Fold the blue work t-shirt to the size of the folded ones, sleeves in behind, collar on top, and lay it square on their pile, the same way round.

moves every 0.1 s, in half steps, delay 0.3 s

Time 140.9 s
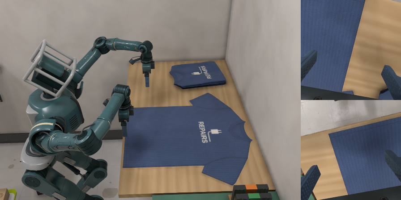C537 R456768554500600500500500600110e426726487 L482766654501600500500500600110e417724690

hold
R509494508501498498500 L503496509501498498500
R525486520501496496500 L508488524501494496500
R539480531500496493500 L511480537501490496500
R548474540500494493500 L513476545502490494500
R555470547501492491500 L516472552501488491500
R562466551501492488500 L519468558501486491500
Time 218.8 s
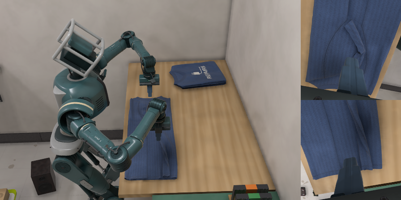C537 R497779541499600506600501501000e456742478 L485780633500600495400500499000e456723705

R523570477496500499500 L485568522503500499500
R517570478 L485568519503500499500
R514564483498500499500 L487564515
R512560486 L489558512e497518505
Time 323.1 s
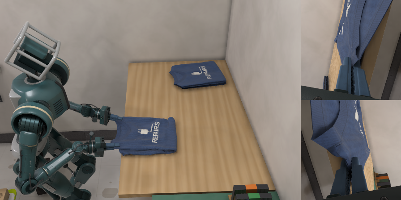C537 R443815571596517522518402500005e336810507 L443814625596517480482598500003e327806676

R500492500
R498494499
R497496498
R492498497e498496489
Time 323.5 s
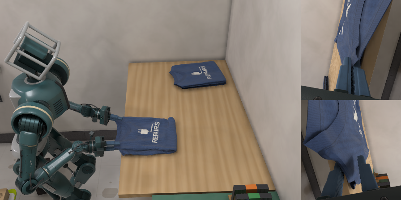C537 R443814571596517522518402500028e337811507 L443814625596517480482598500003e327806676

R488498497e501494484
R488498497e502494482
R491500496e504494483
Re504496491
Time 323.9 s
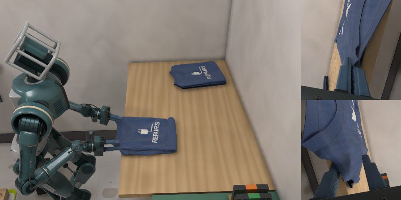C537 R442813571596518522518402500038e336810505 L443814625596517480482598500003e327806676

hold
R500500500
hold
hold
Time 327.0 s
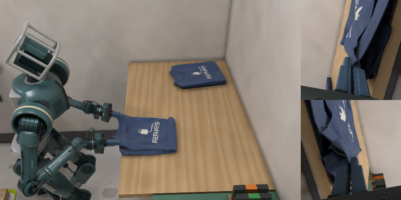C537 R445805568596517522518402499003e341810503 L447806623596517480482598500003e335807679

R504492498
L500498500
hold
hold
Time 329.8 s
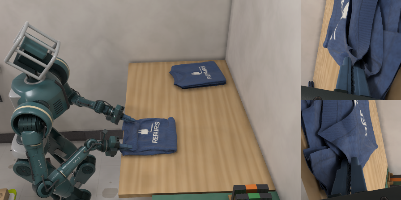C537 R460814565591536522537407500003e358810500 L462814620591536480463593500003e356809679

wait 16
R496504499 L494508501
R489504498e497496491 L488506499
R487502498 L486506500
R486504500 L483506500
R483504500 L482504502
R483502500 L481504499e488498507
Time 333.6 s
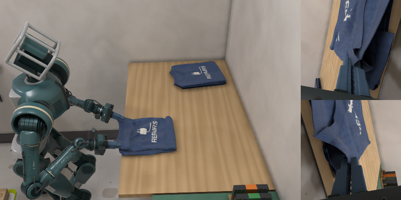C537 R445809564593529521530405499003e346808498 L447809619593529480470595500003e342808681

R490506501499500494500 L490506501499500494500
R493508500499500494500 L493508500
R496510499501500496500 L496510499499500497500
R498510499 L497510501
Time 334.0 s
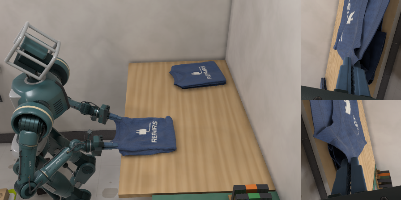C537 R441809564595523522524403500003e339808498 L443809619595523480477597501003e335807679

R500508500 L498508499501500498500
L500504500
hold
hold
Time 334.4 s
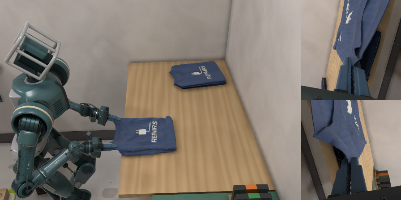C537 R440811564595521522521402500003e335807499 L442811619596521480478598500003e331807678

R506494499499500502500 L504494501499500502500
R513490499499500504500 L510490499499500504500
R523486501501500510500 L517488500501498510500
R532482502502500516500 L523486501500498517500
R538484501500500522500e579504490 L529486500500500522500
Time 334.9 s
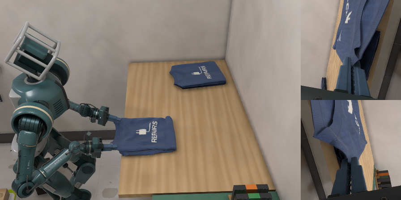C537 R441811564595521521522402500003e336807499 L442811620596521480478598500003e331807678

R540490501499498526500e587502493 L532490500500502524500
R540496501501498527500e581500502 L531496501501500527500
R538502501501498527500e577498508 L526502501500500529500
R532514502501500527500e563498511 L522514500501500527500
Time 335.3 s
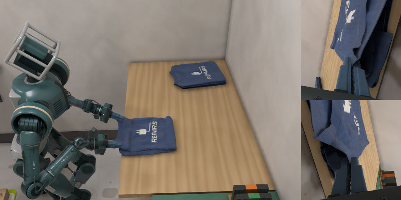C537 R448807565592532521533405500003e349809498 L447808620593532481467594500003e343808680

R527524503501500527500 L519524501501500527500
R519530503499500523500 L514530500500500522500
R514532500499500519500 L510530499499500519500e526496498
R507526500500500514500 L507524500500500514500e519496501
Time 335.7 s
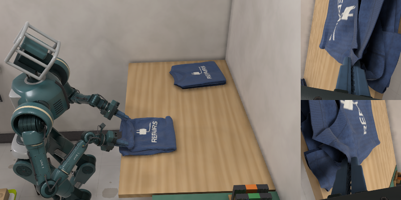C537 R456808565584550522551414500003e365809500 L453809620584550480449586500003e358808681

R504520501501500510500 L504518501501500510500e510498499
L502512501e503500499
hold
hold
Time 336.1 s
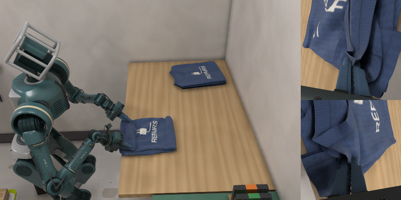C537 R459813565576561521563422500003e371808502 L455814620576562480437578499003e364808680

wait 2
R500510500
R498510499 L500508500
R494510498
R488510499 L497508501
R486510500 L494508501
R480508501 L493508500
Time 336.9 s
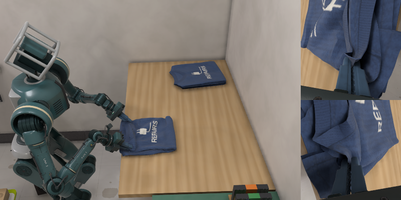C537 R459814565575562522564423500003e371808502 L455815620575563480436577499003e364807680

R478506500 L491506499
R478506500 L490506501
R478506500 L490506501
R478504500 L490506501
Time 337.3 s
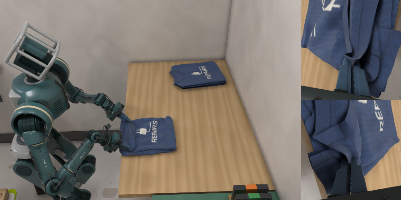C537 R457814565575562522564423500004e369809501 L455815620576562480436577499003e364808680

R481504499 L492506502
R486504500e494498491 L493506500
R490504501
hold
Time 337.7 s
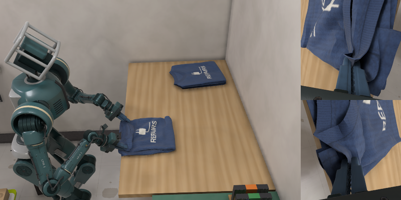C537 R452814565575562522564423500003e365809501 L453815619575563480436577499003e362808680

L497506501
R498502499
hold
hold
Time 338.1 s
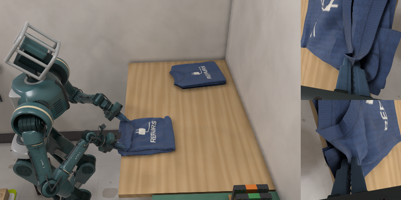C537 R450815565575563522564423500004e365809500 L452815619575563480436577499003e362808680

hold
R498496499499500497500 L496498499501500498500
R497488498500500493500 L493490500502500494500
R494480498501500488500 L490480501501500488500
R494474498500500483500 L490474501500500483500
R494478498500500478500 L486480500499500480500
R492486497500500476500 L484488499498500477500e456498511
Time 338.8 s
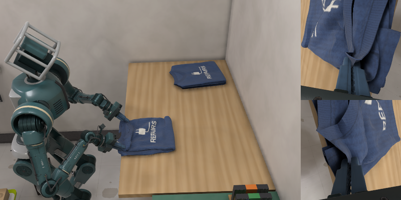C537 R450814565576561521563422500003e364809499 L452814620577561480438578500003e361808681

R489494498501502474500 L479492498499500473500e446496509
R488498499501502474500 L476498500499500473500
R487502498501500474500 L474502499501500474500
R489504498500500476500e453496498 L478504500500500476500
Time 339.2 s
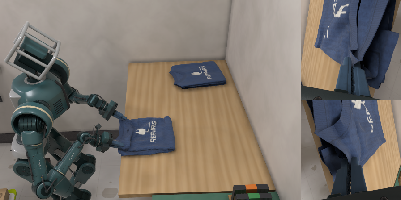C537 R448809564584549522550413500003e357808498 L449809620585550480449586500003e354808682

R489508498498502477500e456498504 L483508500498500477500
R490512501501500481500e458500513 L486512500500500483500
R493514500500500486500e459502518 L488514499500500486500
R496514499499500490500e464502521 L493514500499500490500
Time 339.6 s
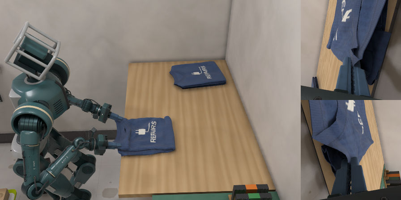C537 R445809564592532522533405500003e346808497 L443810619593532480467595500003e340807682

R497510501 L496510499499500494500
hold
hold
hold
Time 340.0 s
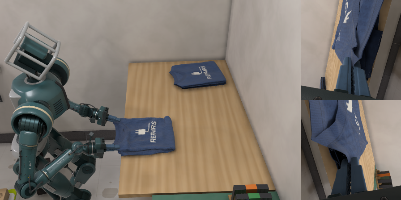C537 R444812564595521522522402500003e338808500 L441812619596522480478598500003e330807678

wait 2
R498496499500500500540 L497496501500500500540
R496494499500500500540 L493494500500500500540
R490496501500500500540 L490496501500500500540
R486498500500500500540 L488498499500500500540
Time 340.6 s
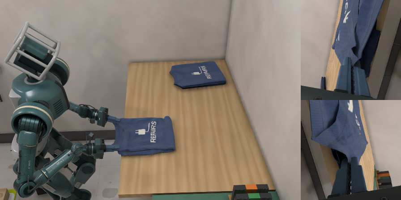C537 R444813564595521522521402500003e337808501 L441813619596521480479598500003e329807677

R477500499499500504540 L481500499501500503540
R469502499500500507540 L473502497500500507540
R468504500500500507540 L475504495501500510540e494492513
R473506501499500509540 L481506497501500510540
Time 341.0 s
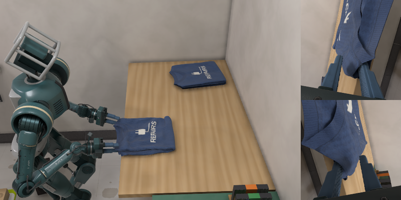C537 R442812564595521522521402500034e335808500 L439812619596521480479598500034e327806677

R484508502500500507540 L487506498500500507540
R494508501501500506540 L494508498501500506540
R498508499501500506500 L498510499499500504532
R500508500499500504500 L500510500499500504500
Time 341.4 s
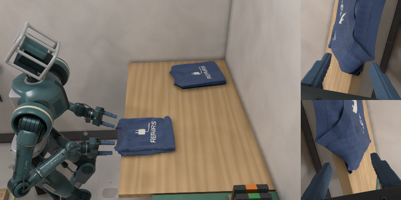C537 R435813564594527522527404500070e331806499 L434813619594527480473596500070e326804679

R500510500 L500510500
R500512500501500503500e505500496 L500512500501500503500
R498512499e505500496 L498512499
R500512500501500503500e501500498 L498510499
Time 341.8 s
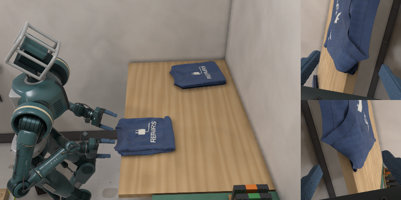C537 R434814564593530522531405500106e331806499 L433815618593530480469595500106e326804679

R499508502 L500506500499500502500
hold
hold
hold
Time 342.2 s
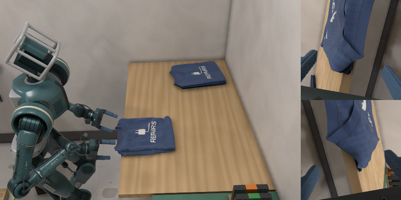C537 R434817564592532522533406500110e331806498 L433817618593532480468595500110e325804679

R507502500 L503500499501500498500
R514502500498500499500 L507500500501500496500
R524504500 L513500502501500496500
R531506501501500498500 L518502502500500493500
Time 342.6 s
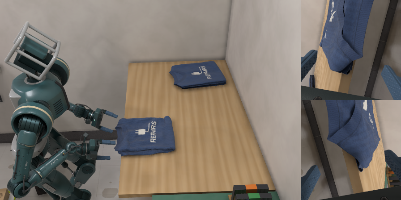C537 R434817564592532522533406499110e331806498 L433817618593532480467594500110e326804679

R536508500501500498500 L523500501498500492500
R539508500499500497500e535510505 L525500502500500493500
R540508501e537510503 L525500502501500491500
R540508501501500498500e534508506 L523500501499500490500
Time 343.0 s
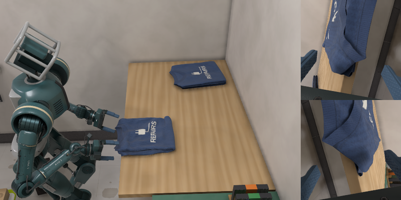C537 R440818564593531522532405499110e335807499 L436818619594528480472596500110e326805678

R538508501e532506507 L521500502499500490500
R532508502499500497500 L521500502500500493500
R525506502 L516500501499500494500e499508480
R517502500 L511498502501500496500e493506478
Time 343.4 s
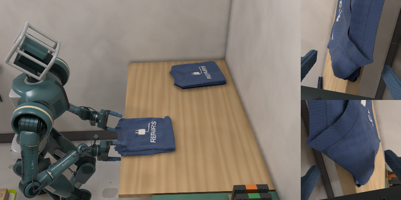C537 R449820564593530522530405499110e343809501 L441817619596521480478598500110e328807675

R508502498 L504500501
hold
R500500500
hold
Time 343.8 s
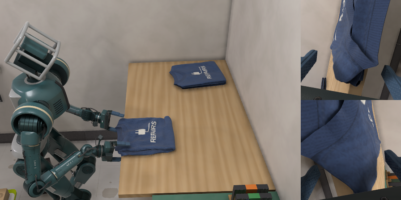C537 R454821565593529521529404500110e347811502 L444817620597517480482598500110e328809671

L500500500500500500493
hold
L502500501500500500493
L502500501500500500493
L502500501500500500493
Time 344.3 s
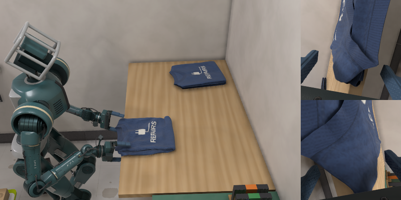C537 R454821565593529521529404500110e347810502 L444817620596518480482598500104e328809671

L500500500500500500493
L500500500500500500493
L500500500500500500493
L500500500500500500493
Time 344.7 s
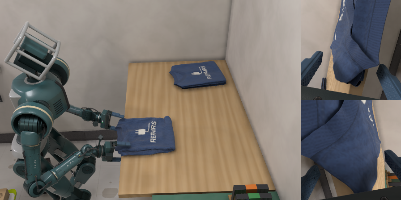C537 R454821565593529521529404500110e347810502 L445817620596518480482598500090e328809671

L500500500500500500493
L500500500500500500493
L500500500500500500493
L500500500500500500493
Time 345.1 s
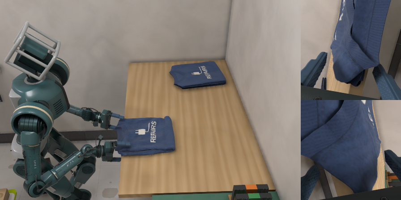C537 R454821565593529521529404500110e347810502 L445817620596518480482598500076e328809671

L500500500500500500493
L500500500500500500493
L500500500500500500493
L500500500500500500493
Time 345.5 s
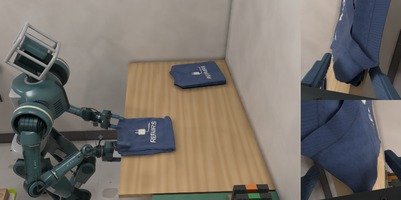C537 R454821565593529521529404500110e347810502 L445817620596518480482598500062e328809671

L500500500500500500493
L500500500500500500493
L500500500500500500493
L500500500500500500493
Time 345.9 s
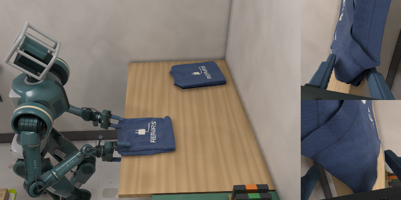C537 R454821565593529521529404500110e347810502 L445817620596518480482598500048e328809671

L500500500500500500493
L500500500500500500493
L500500500500500500493
L500500500500500500493
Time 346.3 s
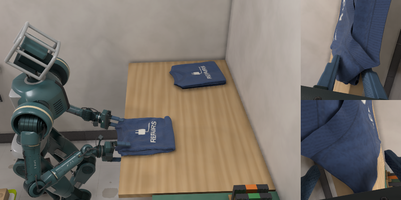C537 R454821565593529521529404500110e347810502 L445817620596518480482598500034e328809671

L500500500500500500493
L500500500500500500493
L500500500500500500493
hold
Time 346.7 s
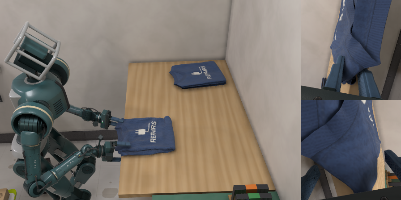C537 R454821565593529521529404500110e347810502 L445817620596518480482598500020e328809671

L500500500500500500495
hold
L500500500500500500497
hold
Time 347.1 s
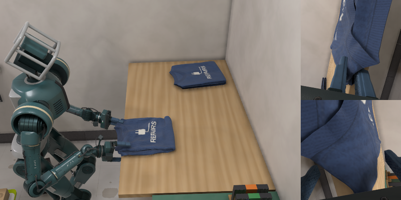C537 R454821565593529521529404500110e347810502 L445817620596518480482598500010e328809671

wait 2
L498502499500500500497
L498500499500500500504
L499500502
hold
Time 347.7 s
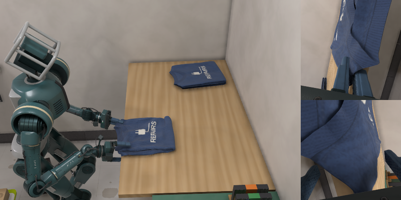C537 R454821565593529521529404500110e347810502 L445817620597517480482598500008e328809671

hold
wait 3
R500506500
R500512500
R500516500
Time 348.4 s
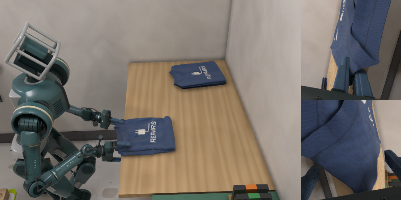C537 R454821565593529521529404500110e347810502 L445817620597517480482598500008e328809671

R500520500
R500522500
R500520500e486504514
R500516500e485506519
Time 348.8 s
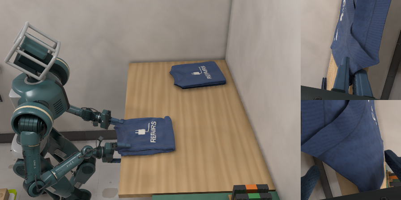C537 R454824565593529521529404500110e346811503 L445817620597517480482598500008e328809671

R498514499e486504517
Re492502509
hold
hold
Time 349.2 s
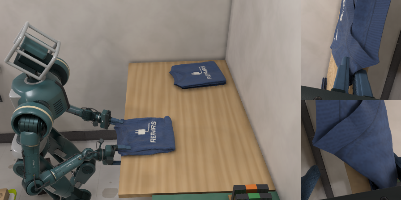C537 R454828565593529522529404500110e344812506 L445817620597517480482598500008e328809671

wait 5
R500502500
R500504500
R500506500
R498506499
R496502499
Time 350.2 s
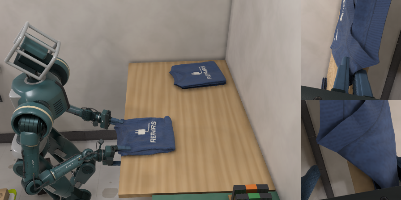C537 R454829565593529522529404500110e343812507 L445817620597517480482598500008e328809671

R492500502
R489500502
R487502501
R486500500
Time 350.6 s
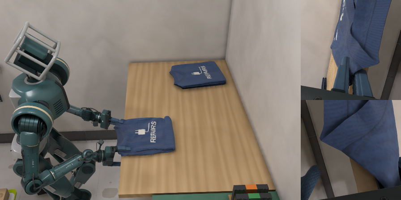C537 R454830564593529522529404500110e342812508 L445817620597517480482598500008e328809671

R484500499
R484500499
R486500500
R486500500
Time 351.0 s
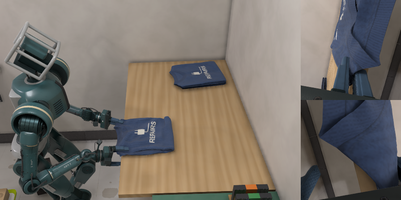C537 R451830565593529522529404500110e339812508 L445817620597517480482598500008e328809671

R486500500
R490500501
R493500500
R496500499
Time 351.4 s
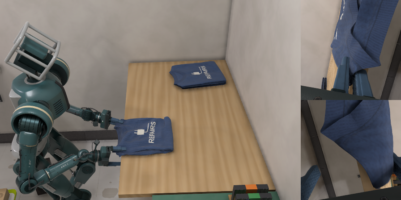C537 R447830565593529522529404500110e335811508 L445817620597517480482598500008e328809671

hold
hold
R500494500
R498488499
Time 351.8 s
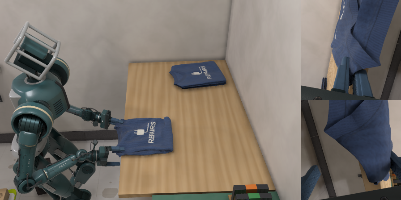C537 R446830565593529522529404500110e334810508 L445817620597517480482598500008e328809671

R497482501499500497500
R499476502499500494500
R501470503500500493500e498498499
R501470503501500491500e498498499
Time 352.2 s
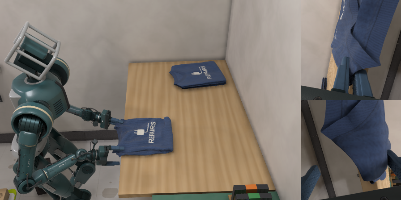C537 R445828564593528522529404500110e334810508 L445817620597517480482598500008e328809671

R499470502499500490500
R498472503499500490500
R501478503501500491500
R501486503500500493500
